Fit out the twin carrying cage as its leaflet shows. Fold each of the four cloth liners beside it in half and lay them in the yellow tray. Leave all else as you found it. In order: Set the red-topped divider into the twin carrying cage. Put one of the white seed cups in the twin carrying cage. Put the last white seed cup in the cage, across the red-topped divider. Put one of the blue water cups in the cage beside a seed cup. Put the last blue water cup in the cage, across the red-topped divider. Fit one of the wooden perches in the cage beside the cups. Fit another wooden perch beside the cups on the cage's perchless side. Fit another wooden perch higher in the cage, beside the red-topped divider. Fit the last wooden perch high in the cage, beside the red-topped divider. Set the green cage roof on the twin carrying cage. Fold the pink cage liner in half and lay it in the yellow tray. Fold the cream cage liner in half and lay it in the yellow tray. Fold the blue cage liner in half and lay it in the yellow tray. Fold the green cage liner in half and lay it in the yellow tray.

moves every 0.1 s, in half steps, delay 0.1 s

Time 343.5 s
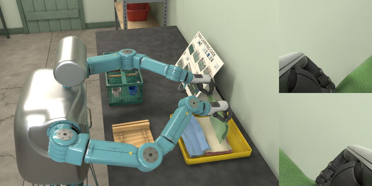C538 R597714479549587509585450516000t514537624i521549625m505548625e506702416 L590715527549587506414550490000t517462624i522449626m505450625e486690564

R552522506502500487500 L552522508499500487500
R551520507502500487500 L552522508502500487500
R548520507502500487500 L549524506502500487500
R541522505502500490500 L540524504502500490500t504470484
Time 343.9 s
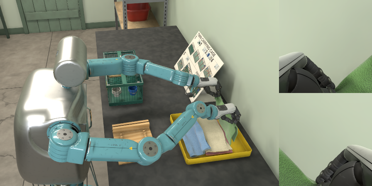C538 R608719480556582510581443515000t514537624i521549625m505548625e506701425 L601719529556582507418557490000t515456622i522451625m505455622e488694555

R530526505503500492500 L528528504502500493500t504472485
R520526503 L518524502500500494500
R510524502500500497500 L511524500i497522488m500505497
R506520500 L507522502500500497500
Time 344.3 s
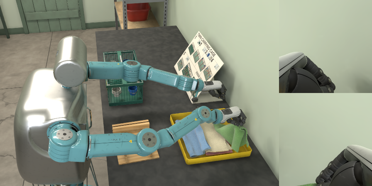C538 R614724481560579511578439514000t514537624i521549625m505548625e505700433 L607724530560580507421561491000t515455622i522451625m505455622e490697548

R504518502500500497500 L504516502
L503510500i497521488
R500504500 Lt503480489i498517491m499503498
Lt501487493i499511495m499500500
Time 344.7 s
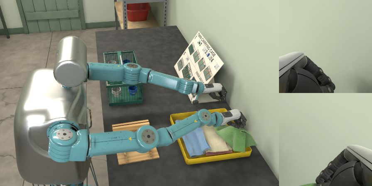C538 R615727482561578511577438515000t514537624i521549625m505548625e504700435 L607727530561579507422561491000t515455622i522450625m505455623e490698547

Lt500496497i500506498m499498501
Lt500504500i501501500m499496502
Lt499505500i499500500m499496502
hold
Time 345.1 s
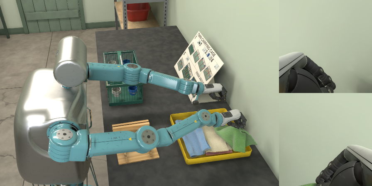C538 R615727481561578511577438515000t514537624i521549625m505548625e504701435 L607727530561579507422561491000t515456622i523449626m504453623e490698546

hold
Lt500499500i500501500m501500500
Lt502486495i499509496m501505498
Lt504474488i498518491m501509495
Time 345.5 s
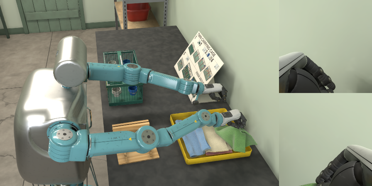C538 R615727481561578511577438515000t514537624i521549625m505548625e504701435 L607727530561579507422561491000t514459622i522450626m503450625e490698546

R500498500 L499500501t504475487i497517491m501509495
R498490504 L497498503t503491495i500504498m500498499
R497482506 L491496505497502500500t502519502i503477504m501477503
R494474508 L483492511494504503500t501536503i503464503m500468502
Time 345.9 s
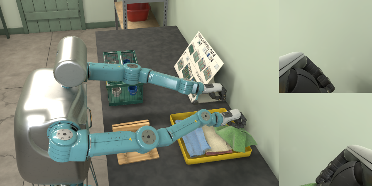C538 R614726482561578511577438515000t514537624i521549625m505548625e504700434 L607727530561579507422561491000t513454620i521450625m503449624e489698549

R494470508e507490487 L474488516493504504500m500477501
R494466511 L467484520491504505500t500522501i500482499m501485499e483488569
R494466511 L460482524490506507500i499495498
R493466513 L451478530487508507500t501503500
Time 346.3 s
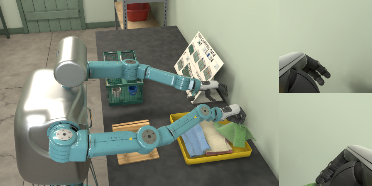C538 R613719484561578511577438515000t514537624i521549625m505548625e506698432 L601724533559581501420559490056t513489623i523416627m503420626e486697563

R491464511 L444478531486508508500t501500501i499501499
R490464512500500503500 L443478530484508509500
R488466511 L441482525483506508500
R487466512 L439484522481506509500
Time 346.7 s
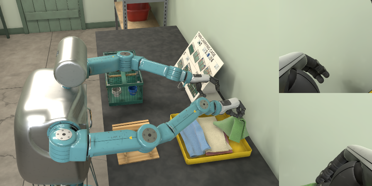C538 R611712486560579511578439515000t514537624i521549625m505548625e506695432 L589720539554583489416553488058t514490624i522417626m504417626e477695578

R487464512 L437488521481506509500e455486560
R487464512499500501500 L443488521483506508500t501499500i499501499
R487464512500500503500 L450492517486506508500
R485464514500500503500 L460494513487504507500
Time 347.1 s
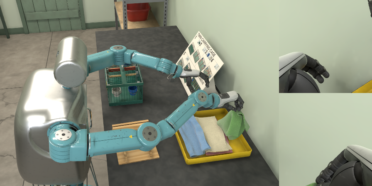C538 R609705488559580510578440515000t514537624i521549625m505548625e506693432 L576717543549584476413547485057t515489624i521418625m504417626e468693589

R485466514 L469494511490504504500
R488472511 L479496507493502504500
R493480507500500503500 L487498504497502503500
R497490503
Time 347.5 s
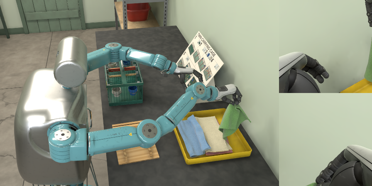C538 R606699491559580511579440515000t514537624i521549625m505548625e506690433 L571717544546584470411543484057t515489624i521418625m504417626e464692593

R500496500500500500500
hold
hold
hold
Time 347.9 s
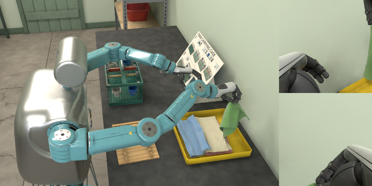C538 R606697491558581511579441515000t514537624i521549625m505548625e506689433 L570717544545584470411543485057t515489624i521418625m504417626e464692593

L500498500
R499490501e497484500 L500488500e499488499
R497472500e490464504 L497472500e494470497
R496450498e484446512 L497454500499500499500e493456493
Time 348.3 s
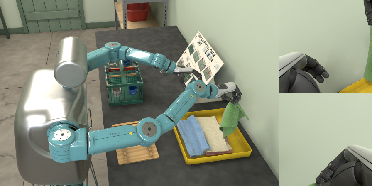C538 R606696491558581511579441515000t514537624i521549625m505548625e506686433 L570715544545584470411543485057t515489624i521418625m504417626e463689593

R497444500e480440519 L497448500e495450491
R499452501e481442521 L500454500e495454491
R503462500e480446522 L501460501e496458490
R503468500e478448526 L503466500e496460490
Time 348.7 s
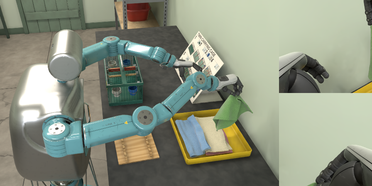C538 R605685491558581511579441515000t514537624i521549625m505548625e502674438 L570704544546583469411543484057t515489624i521418625m504417626e462679591

R503480500e477452531 L501480499e497466489
R501496501e485474522 L501496501501500501500
Re496492510 L501504501
hold
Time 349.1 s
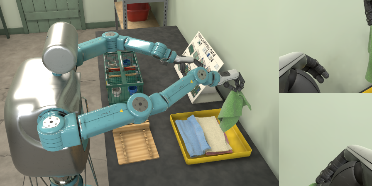C538 R605681491558581511579441515000t514537624i521549625m505548625e498667442 L570701544545584469411543485057t515489624i521418625m504417626e462674590

hold
hold
hold
hold
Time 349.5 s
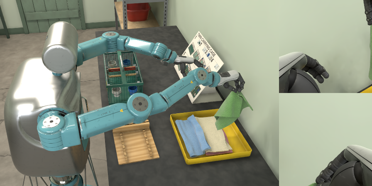C538 R605682491558581511579441515000t514537624i521549625m505548625e498667442 L570701544545584470411542485057t515489624i521418625m504417626e462675590

hold
hold
hold
hold
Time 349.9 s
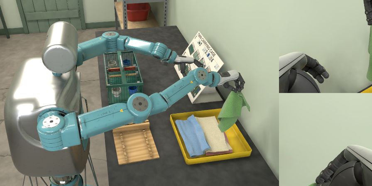C538 R606682491558581511579441515000t514537624i521549625m505548625e498667442 L570701544545584470411542485057t515489624i521418625m504417626e462675590

hold
hold
R500500500
hold
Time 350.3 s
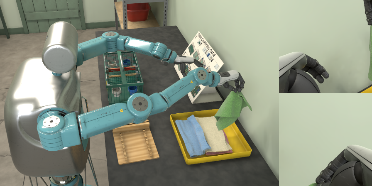C538 R606682491558581511579441515000t514537624i521549625m505548625e498667442 L570701544545584470411542485057t515489624i521418625m504417626e462675590

hold
hold
hold
hold
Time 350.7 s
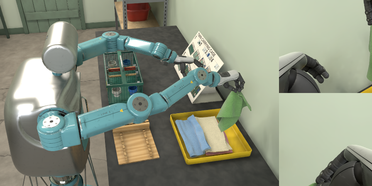C538 R606682491558581511579441515000t514537624i521549625m505548625e498667442 L570701544545584470411542485057t515489624i521418625m504417626e462675590

hold
hold
hold
hold
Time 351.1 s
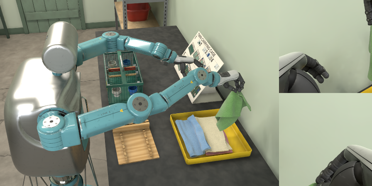C538 R606682491558581511579441515000t514537624i521549625m505548625e498667442 L570701544545584470411542485057t515489624i521418625m504417626e462675590

hold
hold
hold
hold
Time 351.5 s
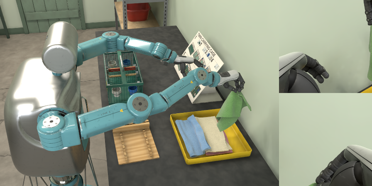C538 R606682491558581511579441515000t514537624i521549625m505548625e498667442 L570701544545584470411542485057t515489624i521418625m504417626e462675590

hold
hold
hold
hold
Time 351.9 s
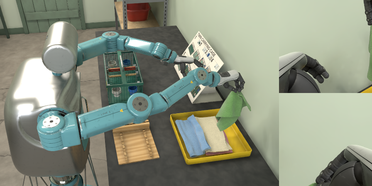C538 R606682491558581511579441515000t514537624i521549625m505548625e498667442 L570701544545584470411542485057t515489624i521418625m504417626e462674590

hold
hold
hold
hold
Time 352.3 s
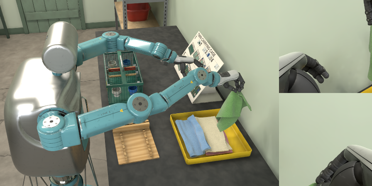C538 R606682491558581511579441515000t514537624i521549625m505548625e498667442 L570701544545584470411542485057t515489624i521418625m504417626e462674590

hold
hold
hold
hold
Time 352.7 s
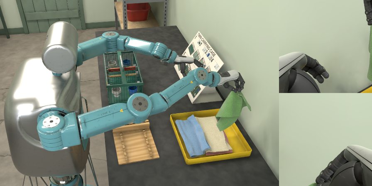C538 R606682491558581511579441515000t514537624i521549625m505548625e498667442 L570701544545584470411542485057t515489624i521418625m504417626e462674590

hold
R499500499499500501500 L499502499497500500500
R494498497500500503500 L497504497496500501500
R490498496500500506500 L499508496491500503500
R485500493498500510500e509498472 L499510493490500504500
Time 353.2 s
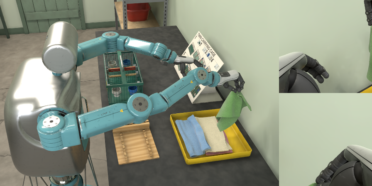C538 R605682491557582511580442515000t514537624i521549625m505548625e499668440 L570702544545583468411542484057t515489624i521418625m504417626e462675590

R479498492498500513500e511492468 L496512490487502504500
R473498489497500514500e511492465 L493514490484502504500
R472498488497500517500e506492472 L493516490483502505500
R472498488497500517500e506492478 L496516490483502505500
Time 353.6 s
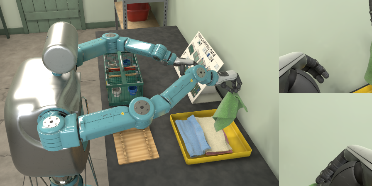C538 R600682489549587509585450516000t514537624i521549625m505548625e501667433 L569704542542581459409537481057t515489624i521418625m504417626e461677590

R472498491497500517500 L496516490483502505500
R473498489497500517500 L495516489483502505500
R472496491497500517500 L495516489483502505500
R472498488497500517500 L495518489483500505500
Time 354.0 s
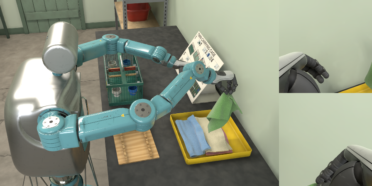C538 R594682487540591507590459517000t514537624i521549625m505548625e502666430 L568707539539577450408532478057t515489624i521418625m504417626e461679590

R472498488498500516500 L495516489483502505500
R473498489498500516500 L495516489483502505500
R473498489497500517500 L495518489483502505500
R472498491497500517500 L495518489483502505500
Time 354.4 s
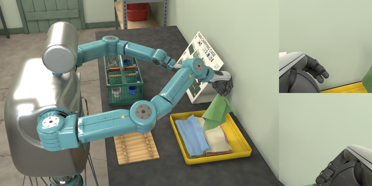C538 R588682484528596505594471518000t514537624i521549625m505548626e502664427 L566711536535571439406525475057t515489624i521418625m504417626e461682590

R472498488497500517500 L495516489483502505500
R472500488497500517500 L495516489484502507500
R473500489497500517500 L495516489484502507500
R472500491497500517500 L495518489483502505500
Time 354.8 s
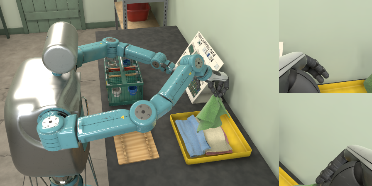C538 R581682482516599503597483518000t514537624i521549625m505548626e502663426 L565714533531565430405518474057t515489624i521418625m504417626e461684589

R473498489497500517500 L493518487483502505500
R473498489498500516500 L495516489483500505500
R478498491498500513500 L496512490484500504500
R482500492497500511500 L497512491487500504500
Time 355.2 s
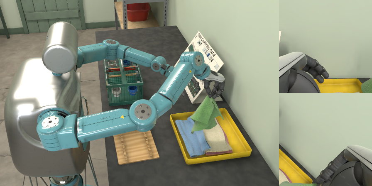C538 R575681480505600501598495518000t514537624i521549625m505548626e502662425 L564717531528556422404511473057t515489624i521418625m504417626e460687589

R487500495497500508500 L497510494491502503500
R492500497500500506500 L497506497494502503500
R496500498500500503500 L499502499
R499500499
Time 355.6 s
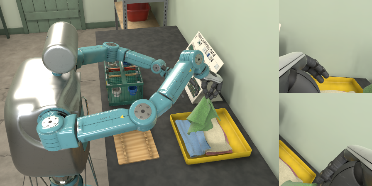C538 R573681479500600500598500519000t514537624i521549625m505548626e502661425 L563718529526552419404508473057t515489624i521418625m504417626e460689588

hold
hold
hold
hold
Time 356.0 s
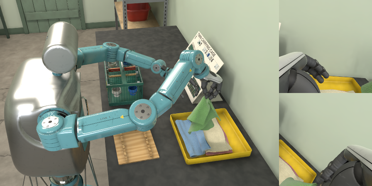C538 R572681479500600500598500519000t514537624i521549625m505548626e502661425 L563719529526552419404507474057t515489624i521418625m504417626e460689588

hold
hold
hold
hold
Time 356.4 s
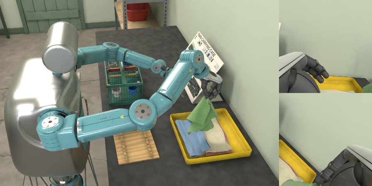C538 R573681479500600500598500519000t514537624i521549625m505548626e502661425 L563719529526552419404507474057t515489624i521418625m504417626e460689588

hold
hold
hold
hold
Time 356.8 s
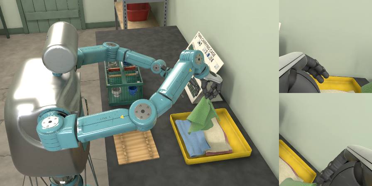C538 R573681479500600500598500519000t514537624i521549625m505548626e502661425 L563719529526552419404507474057t515489624i521418625m504417626e460689588

hold
hold
hold
hold
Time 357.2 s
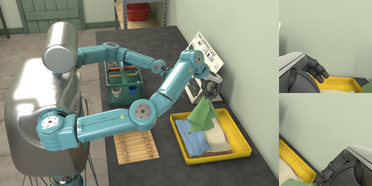C538 R573681479500600500598500519000t514537624i521549625m505548626e502661425 L563719529526552419404507474057t515489624i521418625m504417626e460689588

hold
R500496500 L500498500
R500486500e496492504 L500486500e494504494
R497470500e490482512 L499470499e490506487
